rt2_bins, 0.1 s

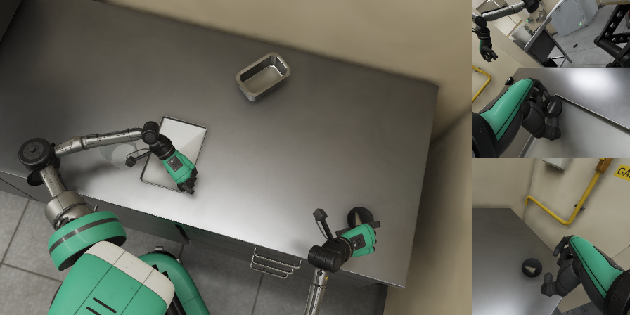R 726 -111 183, 27 23 -93, 94 -26 21, 25, tips 16 19 107, 16 74 108, 6 44 74, -10 40 66, -21 39 60. L 377 282 9, 11 -19 -98, -17 96 -21, 29, tips 15 -16 110, 15 -77 112, 6 -44 71, -10 -41 63, -21 -39 57. Camera 324 -159 1481, 16 28 -95, 87 -48 0

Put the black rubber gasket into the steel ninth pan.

0 128 128 128 128 128 128 189 128 128 128 128 128 128 128 128 128 128 128 128 128 128 128 128 128 128 128 128 128 185 128 128 128 128 128 128 128 128 128 128 128 128 128 128 127
